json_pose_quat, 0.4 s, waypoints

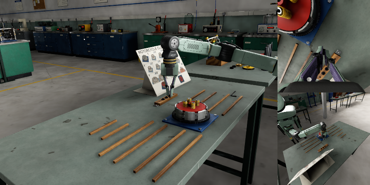R 621 480 89, 1 0 -100, 69 73 0, 4. Base. Camera -206 1265 468, 77 -55 -31, -59 -80 -4
{"arm": {"position": [0.621, 0.480, 0.089], "rotation": [0.003, 0.370, 0.929, 0.001], "gripper": 0.004}, "base": [0.000, 0.000, 0.000]}

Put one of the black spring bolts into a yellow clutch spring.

{"arm": {"position": [0.567, 0.483, 0.109], "rotation": [0.001, 0.041, 0.999, 0.000], "gripper": 0.000}}
